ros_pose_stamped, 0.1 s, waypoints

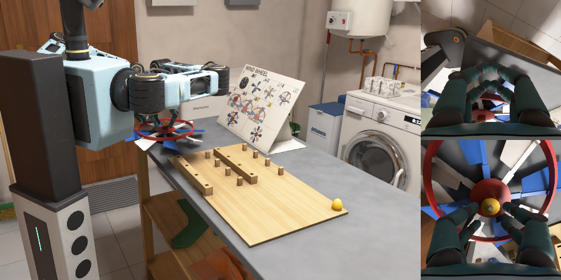R 434 17 82, 0 0 -100, 49 -87 0, 38, tips 18 -27 131, 19 27 131, -19 26 131, -19 -27 131. L 501 184 45, -3 -17 -99, 99 -15 0, 0, tips 19 5 130, 19 -8 131, -19 -6 130, -19 6 130. Base. Camera -609 -862 553, 78 50 -37, 54 -84 0
right_pose: {position: {x: 0.4338, y: 0.0167, z: 0.0816}, orientation: {x: 0.967, y: 0.254, z: 0.001, w: 0.001}}
right_gripper: {position: 0.0382}
right_thumb: {thumb_x: 0.0180, thumb_y: -0.0271, thumb_z: 0.1307}
right_index: {index_x: 0.0186, index_y: 0.0273, index_z: 0.1308}
right_middle: {middle_x: -0.0186, middle_y: 0.0265, middle_z: 0.1308}
right_ring: {ring_x: -0.0186, ring_y: -0.0268, ring_z: 0.1311}
left_pose: {position: {x: 0.5007, y: 0.1841, z: 0.0452}, orientation: {x: 0.755, y: 0.649, z: -0.066, w: 0.056}}
left_gripper: {position: 0.0000}
left_thumb: {thumb_x: 0.0186, thumb_y: 0.0050, thumb_z: 0.1302}
left_index: {index_x: 0.0186, index_y: -0.0080, index_z: 0.1307}
left_middle: {middle_x: -0.0186, middle_y: -0.0064, middle_z: 0.1304}
left_ring: {ring_x: -0.0186, ring_y: 0.0064, ring_z: 0.1304}
base: {forward: 0.0000, left: 0.0000, turn_left: 0.000}

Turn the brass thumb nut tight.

right_pose: {position: {x: 0.4398, y: 0.0105, z: 0.0813}, orientation: {x: 0.882, y: 0.471, z: 0.000, w: 0.001}}
right_gripper: {position: 0.0389}
right_thumb: {thumb_x: 0.0180, thumb_y: -0.0273, thumb_z: 0.1312}
right_index: {index_x: 0.0186, index_y: 0.0271, index_z: 0.1312}
right_middle: {middle_x: -0.0186, middle_y: 0.0267, middle_z: 0.1308}
right_ring: {ring_x: -0.0186, ring_y: -0.0257, ring_z: 0.1307}
left_pose: {position: {x: 0.5007, y: 0.1843, z: 0.0447}, orientation: {x: 0.755, y: 0.650, z: -0.068, w: 0.057}}
left_thumb: {thumb_x: 0.0186, thumb_y: 0.0026, thumb_z: 0.1292}
left_index: {index_x: 0.0186, index_y: -0.0033, index_z: 0.1288}
left_middle: {middle_x: -0.0186, middle_y: -0.0027, middle_z: 0.1291}
left_ring: {ring_x: -0.0186, ring_y: 0.0028, ring_z: 0.1291}
base: {forward: 0.0000, left: -0.0004, turn_left: 0.000}
